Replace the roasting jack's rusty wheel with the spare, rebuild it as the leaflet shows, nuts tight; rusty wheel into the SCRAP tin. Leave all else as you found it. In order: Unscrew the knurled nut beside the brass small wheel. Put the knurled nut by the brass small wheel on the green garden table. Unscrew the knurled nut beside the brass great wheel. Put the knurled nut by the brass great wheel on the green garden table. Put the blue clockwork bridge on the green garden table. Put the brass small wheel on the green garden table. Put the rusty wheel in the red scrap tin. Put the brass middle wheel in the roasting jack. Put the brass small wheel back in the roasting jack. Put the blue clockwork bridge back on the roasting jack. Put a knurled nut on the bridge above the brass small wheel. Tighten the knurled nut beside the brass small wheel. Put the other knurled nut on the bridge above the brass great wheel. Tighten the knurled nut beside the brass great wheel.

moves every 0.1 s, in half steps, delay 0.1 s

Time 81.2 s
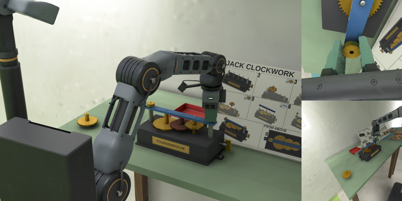C524 R546687632500600500510500600026e489623572

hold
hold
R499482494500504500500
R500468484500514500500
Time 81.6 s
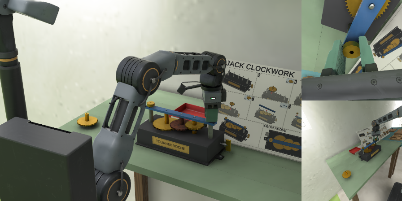C524 R546687632500600500500500600026e489623572

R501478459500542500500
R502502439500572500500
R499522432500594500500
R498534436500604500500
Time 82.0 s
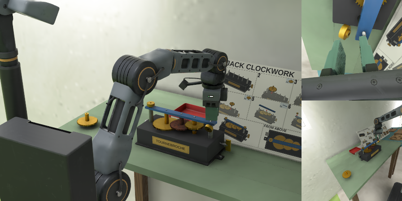C524 R546683624500600500531500595025e486620566

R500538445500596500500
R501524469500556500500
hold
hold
